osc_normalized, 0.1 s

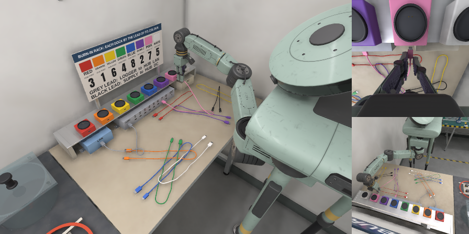R 782 -278 963, 0 0 -100, 0 -100 0, 11. Base. Camera 123 525 1582, 49 -56 -67, -76 -66 -1

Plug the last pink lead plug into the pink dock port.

[0.013, -0.005, -0.006, 0.000, 0.000, 0.000, 0.90, 0.000, 0.000, 0.000]
